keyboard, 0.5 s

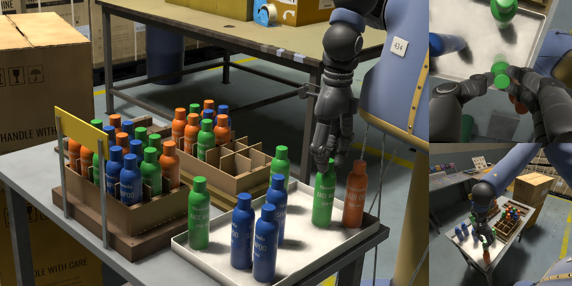R 263 541 1147, 0 100 0, 60 0 80, 16, tips 0 -21 177, 15 18 179, -15 18 178. Base. Camera 706, 1 40 91, 100 -3 0

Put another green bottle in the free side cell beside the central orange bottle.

> a6 r102 w11 e12 x16 thumb 0 3 -1 index 0 -3 -1 middle 0 -3 -1
